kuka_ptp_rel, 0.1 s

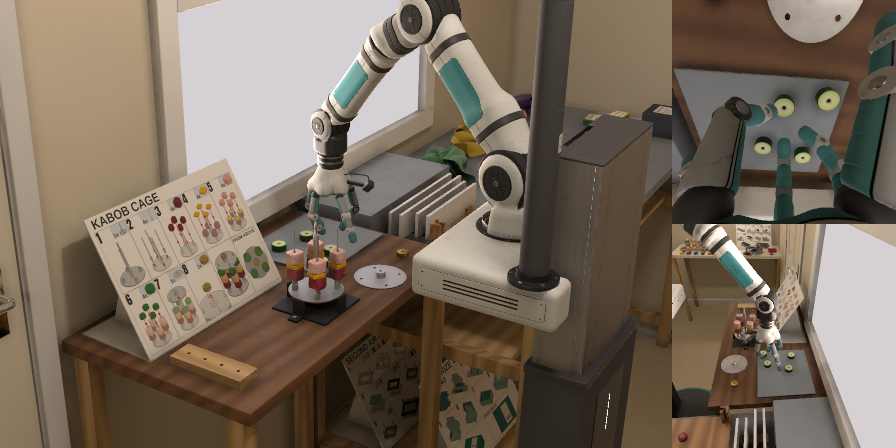R joints 15 36 104 0 40 -55, 573 -135 944, 0 0 -100, 76 65 0, 36, tips 0 -26 147, 113 -37 129, 16 21 147, -15 21 147, -113 -36 129. Torso joints 754. Base. Camera -640 1687 1918, 50 -76 -41, -84 -55 0

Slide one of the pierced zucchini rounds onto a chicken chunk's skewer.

PTP_REL {A1 -0.05, A2 1.11, A3 -0.07, A4 -0.01, A5 -1.04, A6 0.06}
GRIP(39.7)
SET_thumb({thumb_x 0.0, thumb_y -1.9, thumb_z 0.0})
SET_middle({middle_x 1.0, middle_y 2.2, middle_z 0.0})
SET_ring({ring_x -1.8, ring_y 1.8, ring_z -0.1})
